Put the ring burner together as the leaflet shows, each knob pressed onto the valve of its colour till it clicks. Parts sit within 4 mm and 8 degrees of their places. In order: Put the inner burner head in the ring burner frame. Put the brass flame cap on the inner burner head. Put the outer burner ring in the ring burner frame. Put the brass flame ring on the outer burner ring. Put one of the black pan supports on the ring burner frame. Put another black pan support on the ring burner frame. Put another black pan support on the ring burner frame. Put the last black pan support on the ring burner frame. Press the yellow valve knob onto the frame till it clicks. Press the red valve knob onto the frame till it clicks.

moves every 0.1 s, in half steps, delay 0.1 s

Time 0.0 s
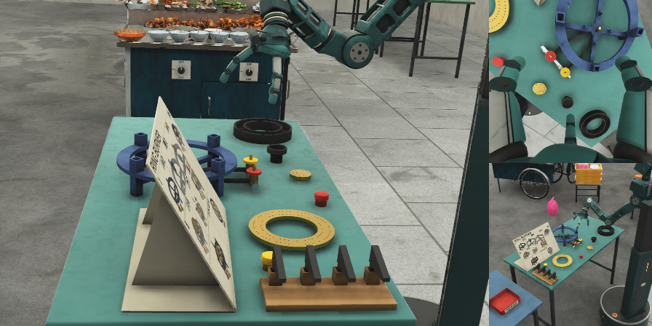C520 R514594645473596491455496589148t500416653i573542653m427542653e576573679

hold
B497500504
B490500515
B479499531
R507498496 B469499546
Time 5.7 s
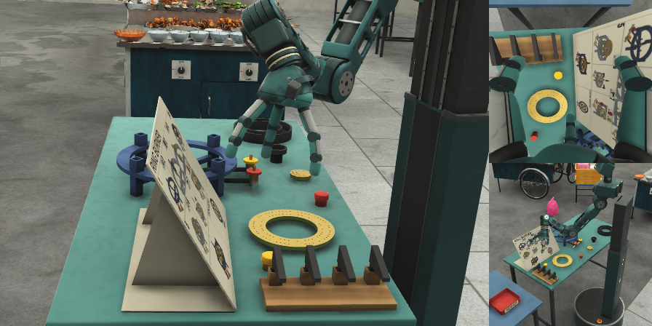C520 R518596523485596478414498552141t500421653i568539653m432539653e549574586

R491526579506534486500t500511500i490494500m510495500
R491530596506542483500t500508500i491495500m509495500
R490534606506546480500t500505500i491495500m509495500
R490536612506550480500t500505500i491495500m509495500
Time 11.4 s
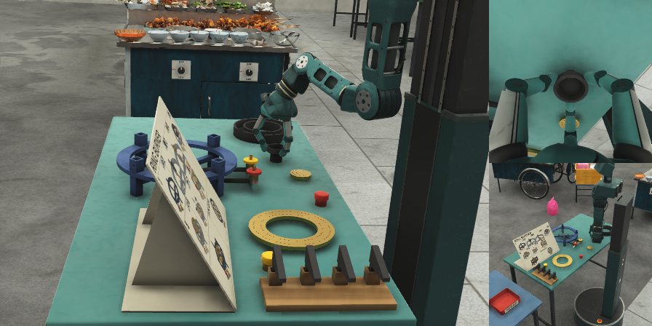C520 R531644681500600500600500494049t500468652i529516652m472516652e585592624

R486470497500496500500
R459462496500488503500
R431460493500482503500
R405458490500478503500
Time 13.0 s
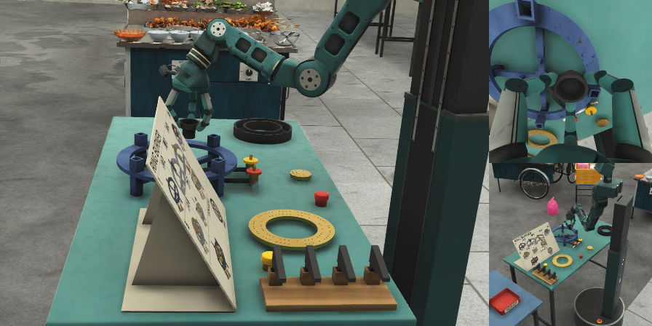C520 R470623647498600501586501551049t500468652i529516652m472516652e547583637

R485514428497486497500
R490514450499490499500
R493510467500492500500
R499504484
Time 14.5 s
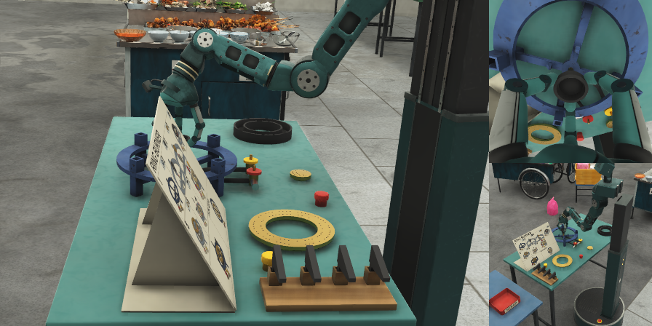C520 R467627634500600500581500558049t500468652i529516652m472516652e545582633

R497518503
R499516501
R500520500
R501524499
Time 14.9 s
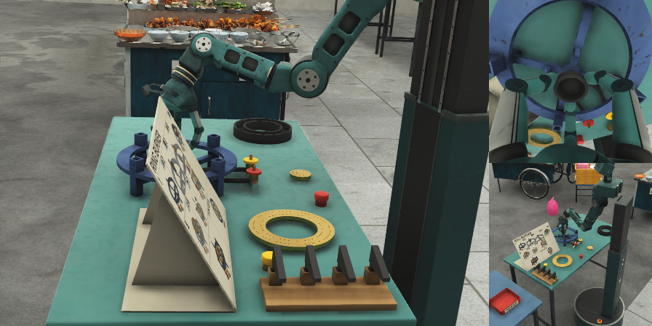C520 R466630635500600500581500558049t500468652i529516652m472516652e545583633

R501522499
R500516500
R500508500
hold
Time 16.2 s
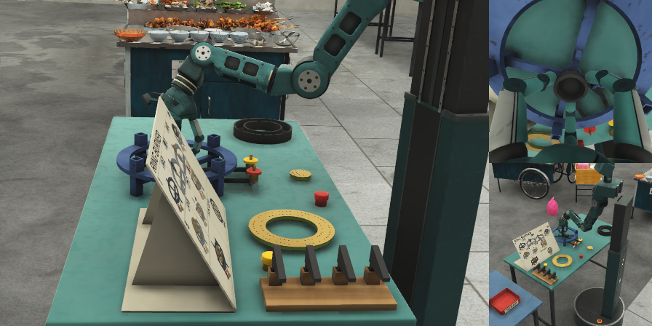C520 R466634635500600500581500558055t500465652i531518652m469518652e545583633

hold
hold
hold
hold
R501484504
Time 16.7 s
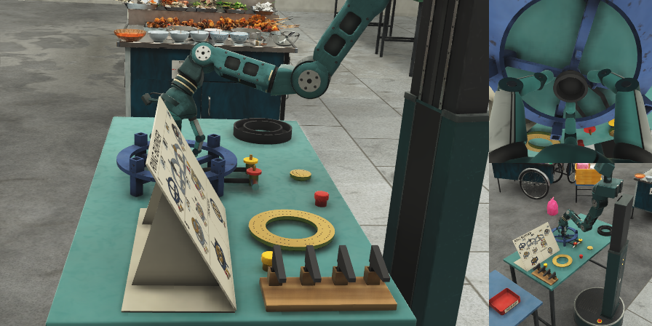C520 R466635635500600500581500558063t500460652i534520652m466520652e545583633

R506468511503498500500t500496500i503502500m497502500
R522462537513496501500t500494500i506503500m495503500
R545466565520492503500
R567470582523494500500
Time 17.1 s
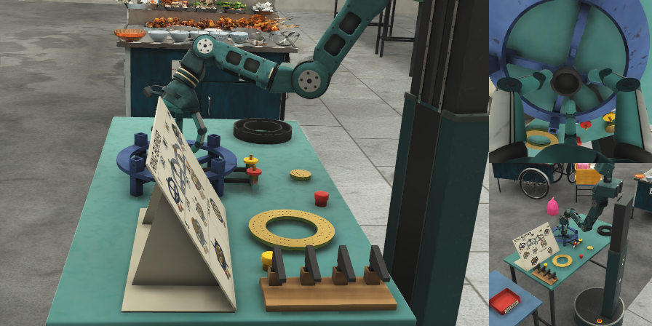C520 R469629640499600506580497560071t500456652i538522652m462522652e549584634

R584476585520496497500
R600484573513502490500
R613490554503510486500
R621500537493518482500
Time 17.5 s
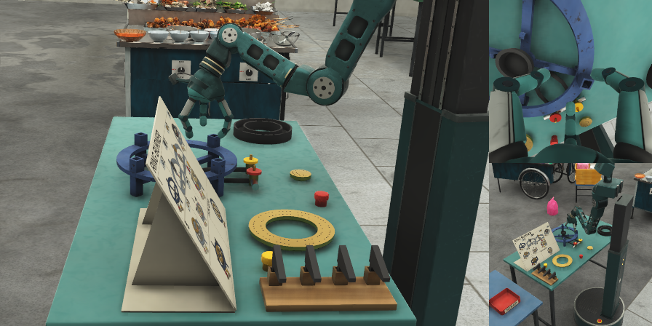C520 R488624656502599517579489560075t500454652i540523652m461523652e560588635

R624514526485524482500
R621530529482526487500
R617542536484522499500
R614552536491518508500
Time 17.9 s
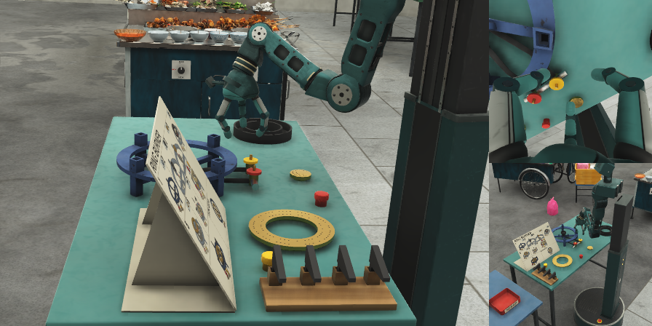C520 R513628662512599505587487548075t500454652i540523652m461523652e575592632

R612556522499514516500
R603550482501506513500
R589540445501498507500
R568530430500494503500
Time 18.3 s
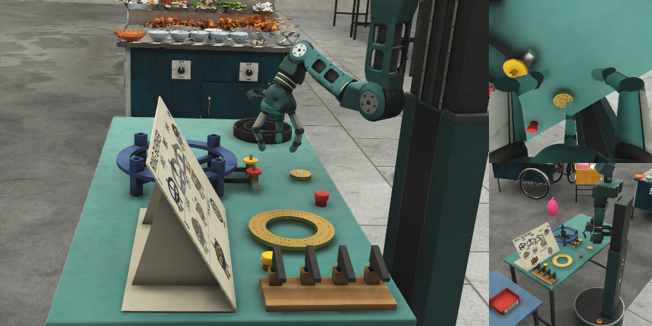C520 R535638662503600502591497542075t500454652i540523652m461523652e592592615

R551520435497494503500
R537514452
R524510470497498503500
R513506487
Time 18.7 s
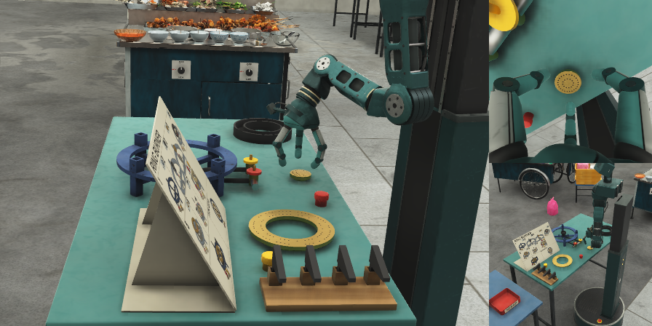C520 R546642650500600501589499545075t500454652i540523652m461523652e600588604

hold
hold
hold
R497514500499500499500
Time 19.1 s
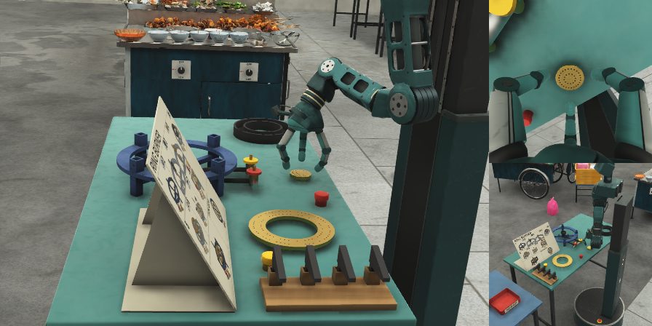C520 R546643649500600500589500545075t500454652i540523652m461523652e600588603

R496526499
R497530500
R500528500t500502501i498499501m502499501
R500522500t500508501i493496501m507496501
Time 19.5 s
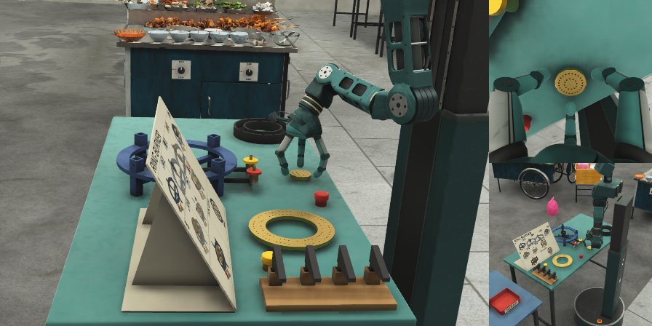C520 R546649649501600500589500545073t500455652i539523652m461522652e600588604

R500514497t500512500i490494500m510494500
Rt500512500i489494500m511494500
R500502500t500505500i496497500m504498500
Rt500507498i491495497m509495497
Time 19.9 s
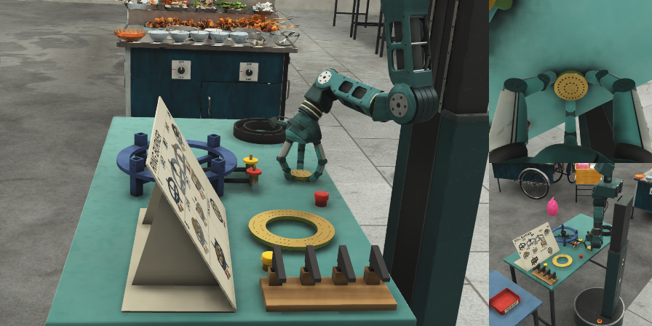C520 R546650649500600500589500545053t500466653i531518653m470517653e600588604

Rt500515494i481489492m519489492
Rt500523490i471483485m529483485
Rt500523490i471483485m529483485
Rt500522491
Ri472484486
R500496500
R497482503
R489464506
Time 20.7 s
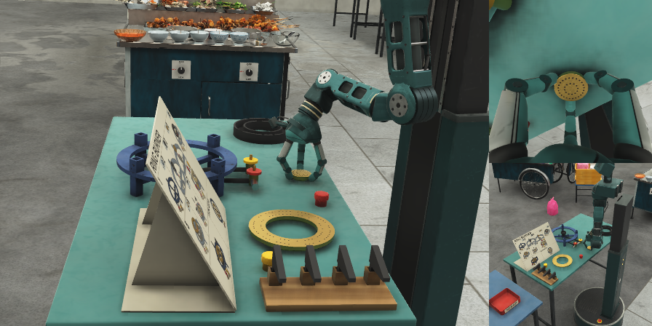C520 R546649649501600500589500545049t500468652i529517652m471517652e600588604

R467446518501502504500
R443432528501500507500
R415428531499498507500
R398432525499496504500
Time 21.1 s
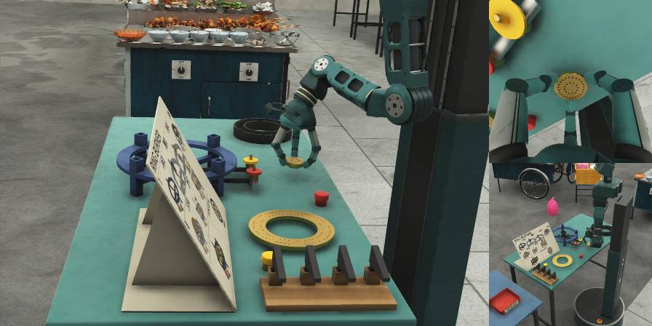C520 R537638653497600500589502545048t500469651i528516652m471517652e595591613

R384446508500494500500
R377462490500490497500
R374470473501490496500
R376470465501490499500
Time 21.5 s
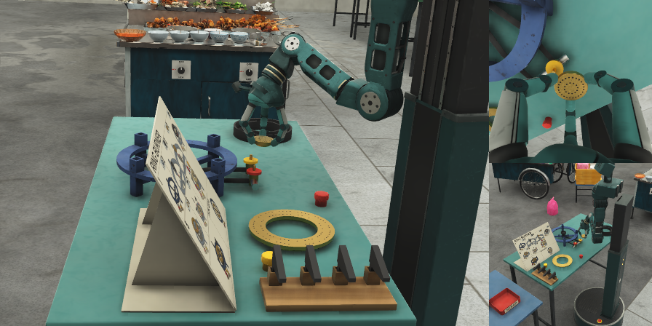C520 R510627653499600500586501551048t500469651i528516652m471517652e578592629

R377472461501492501500
R377476461501492501500
R380488458501494501500
R387502457501494501500
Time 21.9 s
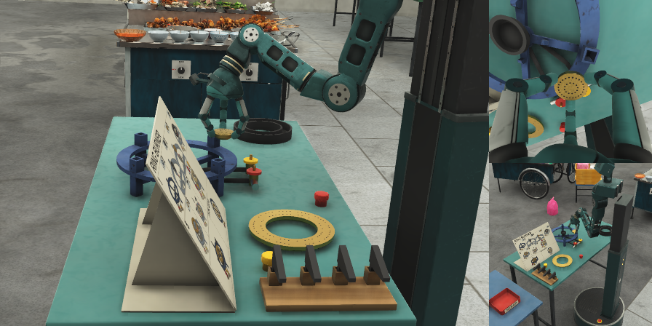C520 R484623645499600502583500555048t500469651i528516652m471517652e558588634

R408512456500494500500
R429516457
R453516464497498500500
R473512473497498500500
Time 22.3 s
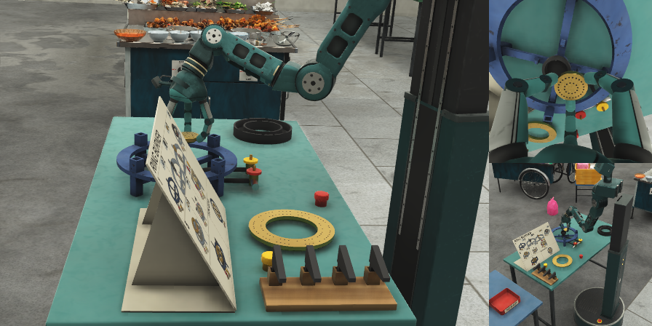C520 R468626636501600501582499558048t500469651i528516652m471517652e546583633

R490504487
R497500497i472485486
R500500503500500503500i472485486
Ri472485486
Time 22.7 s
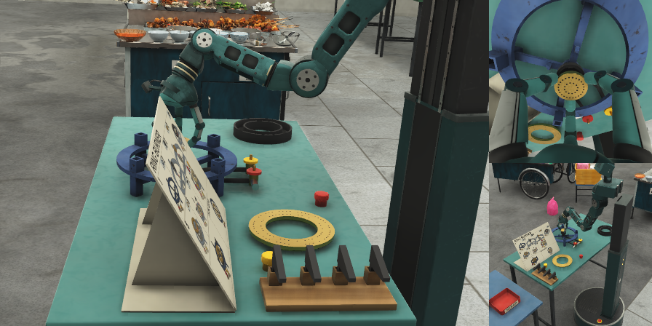C520 R467626634500600500581499558048t500469651i528516652m471517652e545582633

Ri472485486
Ri472485486
R499506499i472486486
R496512499i472486486
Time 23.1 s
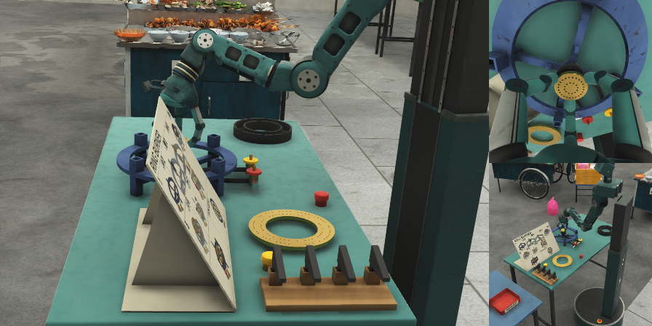C520 R467627635500600500581500558048t500469651i528516652m471517652e545583633

R497516500i472486486
R499514501i472486486
R500514500i472486486
R500510500i472486486
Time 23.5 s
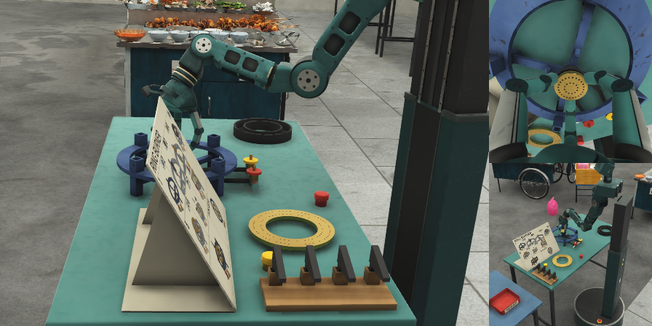C520 R466631635500600500581500558048t500469651i528516652m471517652e545583633

R500506500i471486486
Ri471486486
Ri471486486
Ri471486486
Rt500517493i475489489m525486488
Rt500508499i484493495m517490494
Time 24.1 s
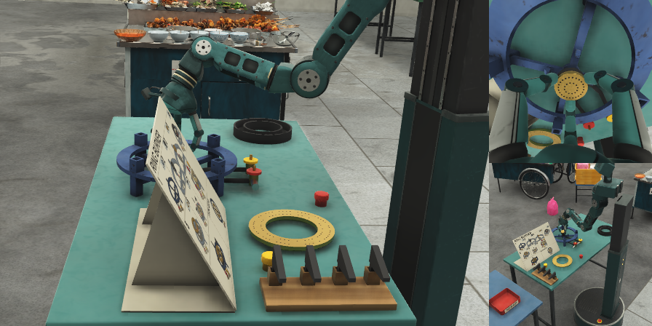C520 R466631635500600500581500558049t500468652i529516652m471517652e545583633

Rt500478504i514510504m487507503
Rt500444496i547528497m461523500
Rt500431487i555532492m439535488
Rt500451485i545526487m451528487
Rt500474486i529517484m467519483
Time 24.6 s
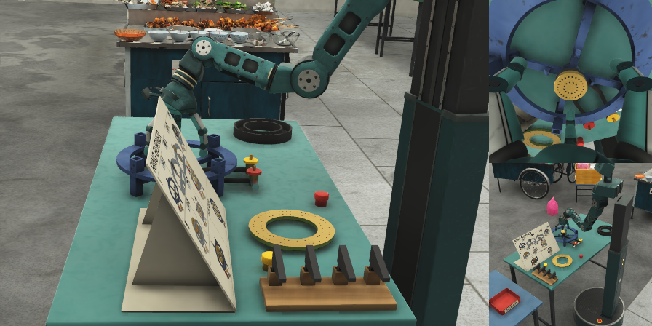C520 R466631635500600500581500558148t500403644i579546648m420546647e545583633

Rt500489492i516509489
hold
hold
Rt500498498
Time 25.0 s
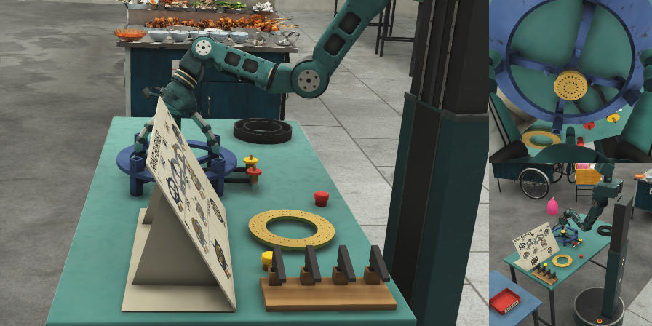C520 R466631635500600500581500558148t500392636i594554638m406554637e545583633

hold
R500496500
R501484504t500501500
R507476518499506499500
R517484548497514497500
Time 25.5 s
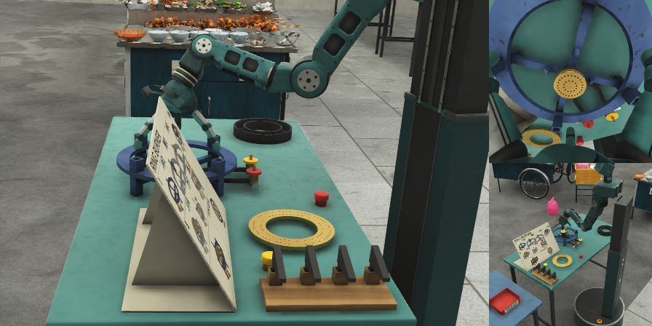C520 R467628636500600500582500557148t500392635i594554638m405555637e545583633

R529498578496522496500
R539510602493530496500
R545516611494534494500
R548518613496536493500
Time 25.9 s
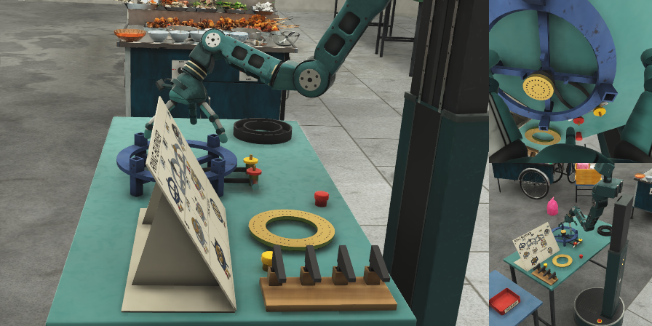C520 R474630655502600496592500540148t500392635i594554638m405555637e549584640

R548516611499536493500
R548516611500538494500
R549514609503538494500
R550514611503538494500
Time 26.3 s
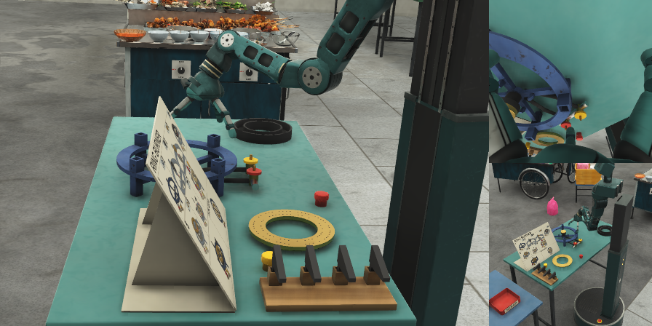C520 R486633681506600493599495511148t500392635i594554638m405555637e553584647

R552514609504536496500
R555516606503536497500
R556518605504538499500
R560516604506538500500
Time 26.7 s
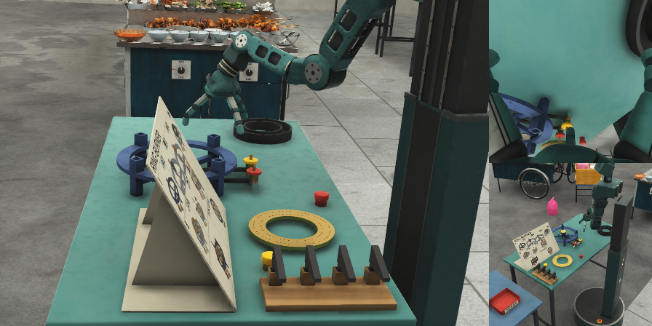C520 R496636700506600493599494487148t500392635i594554638m405555637e556582654

R562516602506538500500
R565514602506538500500
R565512599506538500500
R566510595506536503500
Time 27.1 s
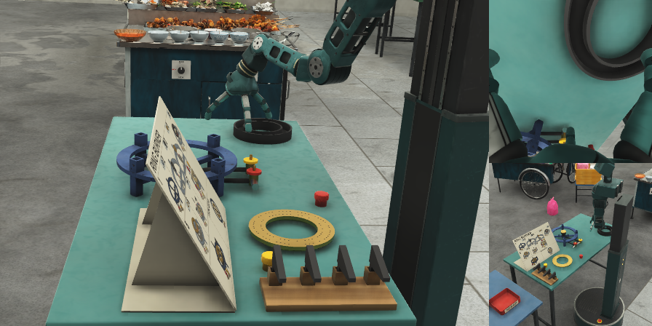C520 R510639721504600495592495460148t500392635i594554638m405555637e560580662

R562508588507534504500
R553506574507528504500
R541502558507522501500
R530502538504516501500
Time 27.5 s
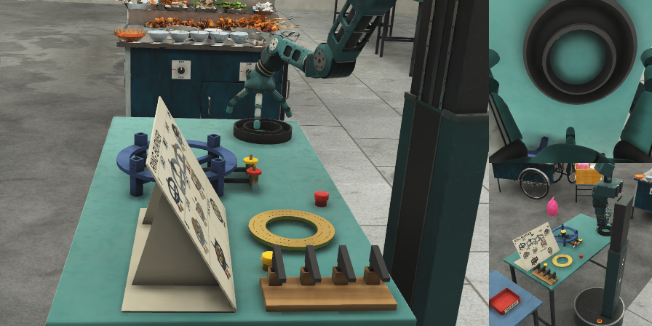C520 R521641737500600498581499442148t500392635i594554638m405555637e564578668

R518500524503510500500
R508502511
hold
R500500500
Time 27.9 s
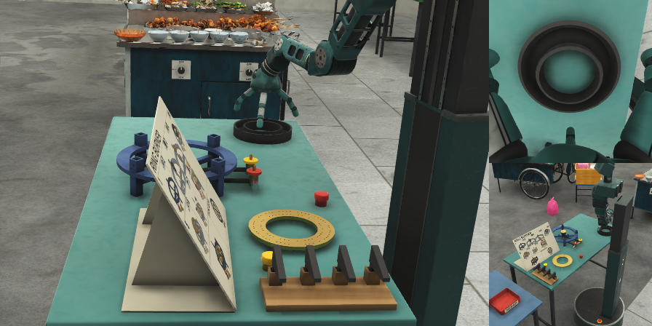C520 R523641741500600499579499438148t500392635i594554638m405555637e564577670

hold
R499502499
R499512499501502501500
R497524500
R499534499
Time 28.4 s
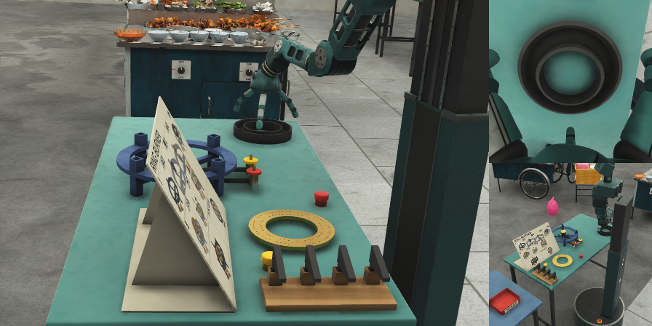C520 R523643740500600500578500438148t500392635i594554638m405555637e564577670

R497536500t500504503i496498502m504498502
R500526500t500509508i491495506m509495506
R500514500t500511509i489494508m511494508
Rt500510508i490494508m510494508
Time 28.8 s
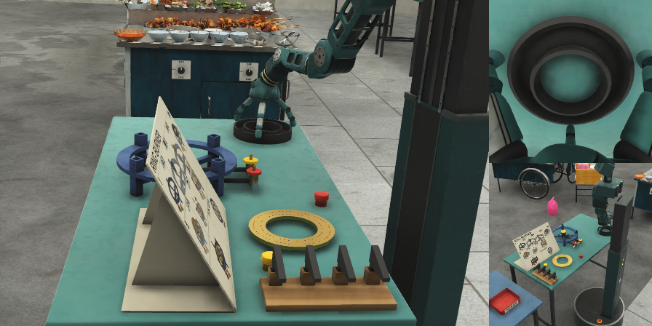C520 R523649741500600500578500438148t500400642i587550642m412551642e564576671

Rt500501501i498499501m502499501
Rt500510504i484491507m516491507
Rt500525508i465480511m535480511
Rt500538510i449471510m551471510
Ri450471509
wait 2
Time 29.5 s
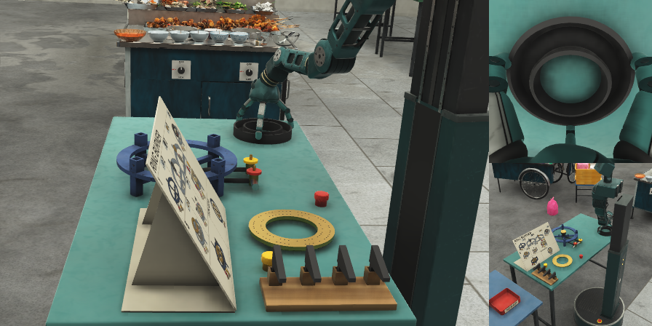C520 R523649740499600500578501438148t500404645i583548644m416549644e564576671

R496486496501498499500m550471510
R489470489501494499500
R466456469500484500500
R444450446500472500500
R432450426499466499500
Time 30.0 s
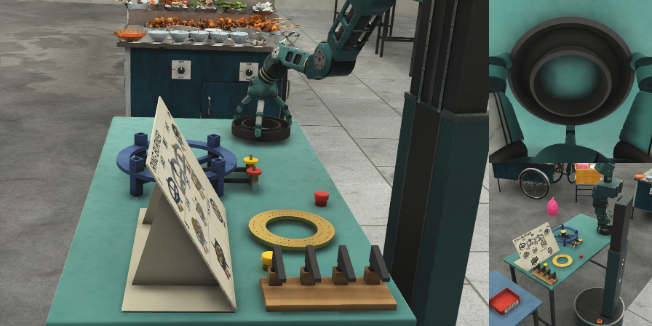C520 R517643734500600500584500446148t500404645i583548644m416549644e562579666

R428452419500464500500
R430456418500464500500
R431458416497466500500
R434454416497468500500
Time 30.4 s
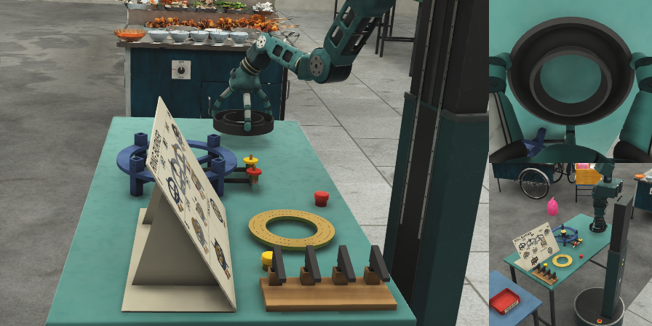C520 R502635717501600500595499470148t500404645i583548644m416549644e558581659

R435452415497468503500
R440452411497470503500
R442454408499470501500
R445460405499470501500
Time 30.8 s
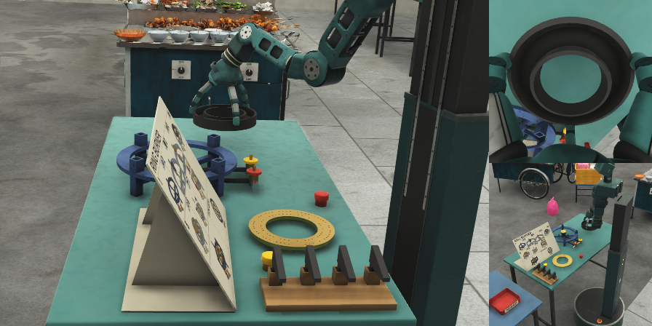C520 R490627702500600499599499489148t500404645i583548644m416549644e554581654

R448466402499468501500
R454472399499468499500
R457476397499468499500
R459480394500468500500
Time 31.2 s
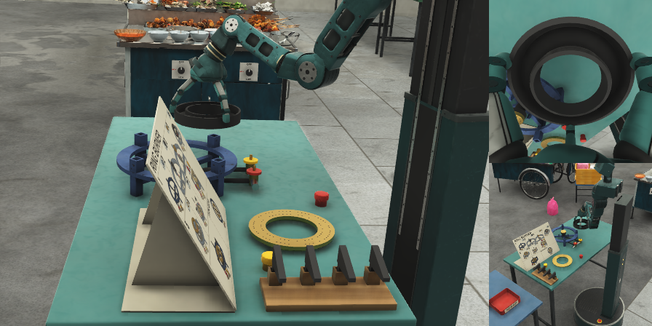C520 R478621679501600499599499515148t500404645i583548644m416549644e549582648

R462484391499468501500
R467488390499468501500
R469492390497468500500
R474500391497468500500
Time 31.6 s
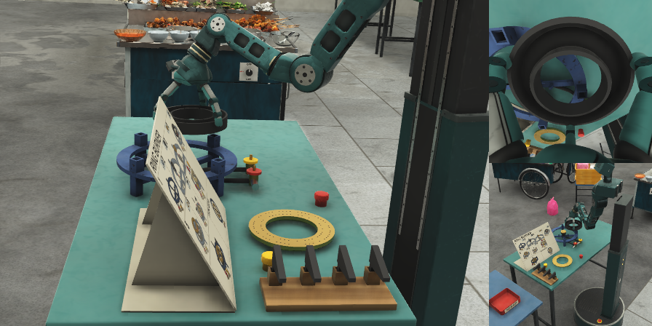C520 R471620656501600499593499537148t500404645i583548644m416549644e545582640

R476510394497470503500t500534508i450471509m551471509
R486524409500472503500
R493534431501476501500
R500536458501484501500
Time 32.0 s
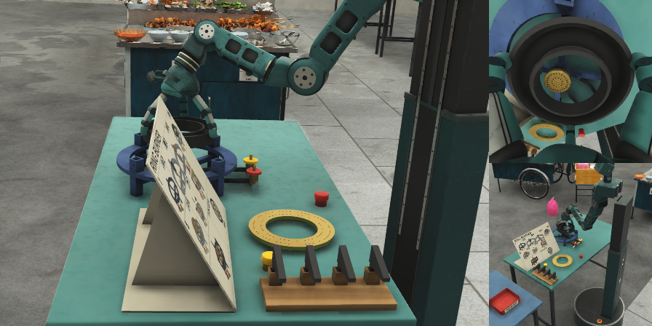C520 R467626637501600500583499555148t500404645i583548644m416549644e544582634

R502526476501490501500
R503512492
hold
hold
